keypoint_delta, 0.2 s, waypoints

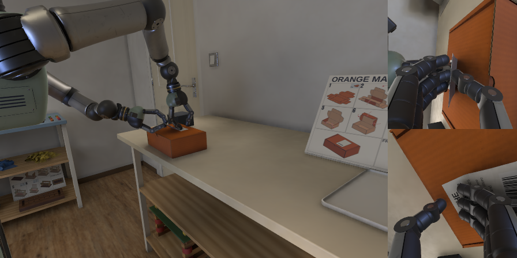R -64 231 1022, 16 99 4, -97 16 -19, 16, tips 0 -18 145, 23 16 146, 0 16 146, -23 16 146. L -143 213 974, 94 34 4, -32 92 -22, 0, tips 0 6 143, 23 -13 147, 0 -7 144, -23 -13 147. Base. Camera 326, -2 24 97, 100 7 0

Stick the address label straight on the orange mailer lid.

R500507499496501500505499501t500500500i500501501m500501500r500501501 L500500500498503498501495500t500494497i500500500m500511495r500500500 B500500500
